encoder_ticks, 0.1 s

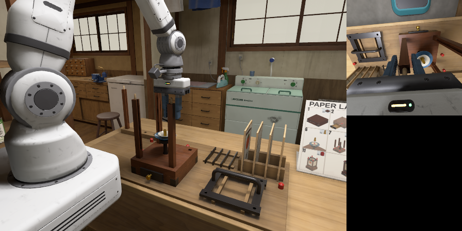R joints 16 13 132 0 35 -18, 414 -104 274, -1 1 -100, -2 100 1, 34. Torso joints 588. Base. Camera -166 -444 482, 83 48 -30, 50 -87 -2
2236,2197,3550,2052,2449,1846,34,588,0,0,2048

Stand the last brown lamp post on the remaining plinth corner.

2236,2150,3531,2052,2515,1847,34,588,0,0,2048
